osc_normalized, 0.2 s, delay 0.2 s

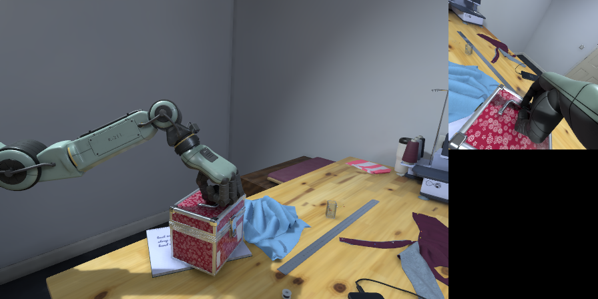R 246 -831 154, 8 -9 -99, -40 -91 5, 0, tips 22 40 128, 25 67 131, 8 52 90, -14 48 80. Camera -379 -867 484, 96 5 -28, 6 -100 3

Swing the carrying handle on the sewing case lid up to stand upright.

[0.000, 0.000, 0.000, 0.000, 0.000, 0.000, 0.99, 0.000, -0.002, 0.002, 0.000, 0.000, 0.000, 0.000, 0.000, 0.000, 0.000, 0.000, 0.000]
